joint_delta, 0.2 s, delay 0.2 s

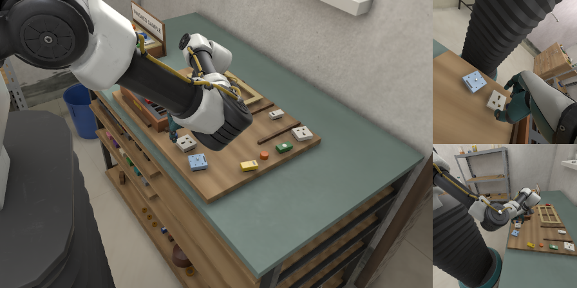R joints 3 46 87 81 -104 -108, 302 -412 73, 0 0 -100, -35 94 0, 36, tips 15 12 124, 15 81 125, 7 43 74, -10 40 66, -21 39 59. Torso joints 438. Base. Camera -459 -249 743, 70 -24 -67, -28 -96 4

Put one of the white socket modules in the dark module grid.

R512480471474497478501t500500501i500500500m500500500l500500500 B500500500
